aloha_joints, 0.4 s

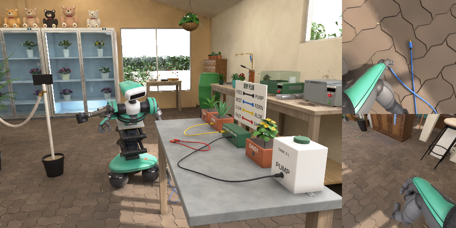R joints 82 76 -38 136 57 -112 140, 536 -317 752, 42 20 -88, 9 -98 -18, 13, tips 17 27 107, 17 67 108, 6 43 75, -10 40 66, -21 39 60. L joints 38 27 -92 40 -16 -28 -84, 317 343 89, 78 7 -62, 61 -30 73, 96, tips 15 36 106, 21 -130 107, 3 -131 108, -11 -130 105, -30 -124 84. Torso joints 11. Base. Camera 2565 -505 1324, -91 35 -21, 36 93 -2
[0.669, 0.476, -1.613, 0.701, -0.278, -0.488, -1.460, 1.00, 0.015, 0.036, 0.106, 0.021, -0.130, 0.107, 0.003, -0.131, 0.108, -0.011, -0.130, 0.105, -0.030, -0.124, 0.084, 1.428, 1.324, -0.659, 2.376, 1.001, -1.953, 2.441, 0.14, 0.017, 0.027, 0.107, 0.017, 0.067, 0.108, 0.006, 0.043, 0.075, -0.010, 0.040, 0.066, -0.021, 0.039, 0.060, 0.011, 0.000, 0.000, 0.000]

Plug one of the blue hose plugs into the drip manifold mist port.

[0.722, 0.506, -1.629, 0.781, -0.189, -0.523, -1.578, 1.00, 0.015, 0.036, 0.106, 0.021, -0.130, 0.107, 0.004, -0.130, 0.108, -0.012, -0.130, 0.104, -0.031, -0.126, 0.083, 1.428, 1.324, -0.659, 2.376, 1.001, -1.953, 2.441, 0.14, 0.017, 0.027, 0.107, 0.017, 0.067, 0.108, 0.006, 0.044, 0.075, -0.010, 0.040, 0.067, -0.021, 0.039, 0.060, 0.011, 0.000, 0.000, 0.000]
